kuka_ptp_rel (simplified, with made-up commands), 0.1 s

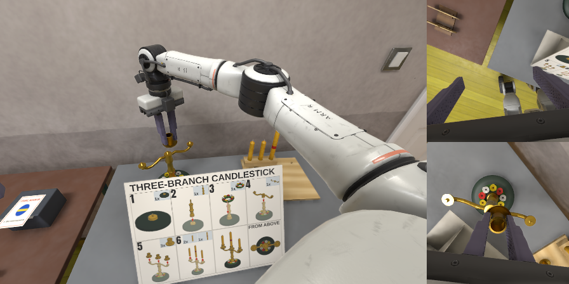R joints 96 21 -92 43 -86 94 -166, 629 -240 237, 0 0 -100, 14 -99 0, 28. L joints 126 33 -105 86 -60 97 -128, 470 170 384, 0 0 -100, 0 -100 0, 128. Torso joints 375. Base. Head -38 37. Camera 139 -53 598, 63 -49 -60, -61 -79 0

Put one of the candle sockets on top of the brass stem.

R: PTP_REL {A1 -0.34, A2 -0.15, A3 -0.03, A4 0.59, A5 -0.06, A6 -0.39, A7 0.74}
R: GRIP(18.3)
